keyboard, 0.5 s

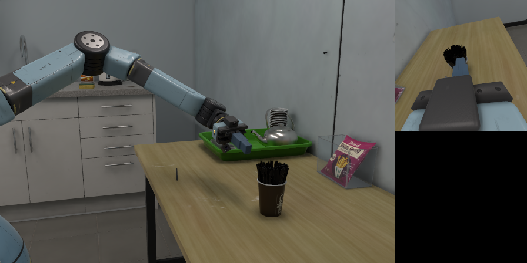R 140 296 1081, 44 30 -85, -90 6 -44, 0. Camera 1217, 0 22 97, 100 0 0

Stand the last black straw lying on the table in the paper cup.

> a61 f15 w52 i19 e5 j6 z22
